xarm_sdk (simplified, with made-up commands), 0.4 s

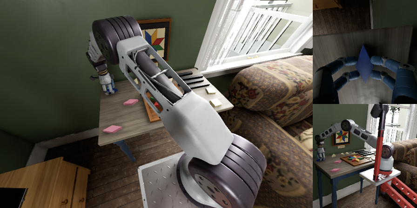R 955 320 12, 0 0 -100, 100 -8 0, 27, tips 19 -23 131, 18 20 131, -18 19 130, -18 -20 131. Camera 305 167 541, 62 -19 -76, -29 -96 0
arm.set_servo_cartesian([954.9, 320.2, 11.7, 180.0, -0.2, 85.6])
arm.set_gripper_position(185)
arm.move_thumb(18.5, -23.4, 130.9)
arm.move_index(18.4, 20.1, 130.7)
arm.move_middle(-18.4, 19.4, 130.5)
arm.move_ring(-18.4, -20.1, 130.9)

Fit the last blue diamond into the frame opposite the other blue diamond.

arm.set_servo_cartesian([955.0, 320.2, 14.3, 180.0, -0.2, 85.6])
arm.set_gripper_position(153)
arm.move_thumb(18.5, -19.4, 129.1)
arm.move_index(18.4, 14.7, 128.7)
arm.move_middle(-18.4, 13.9, 128.6)
arm.move_ring(-18.4, -14.8, 128.8)
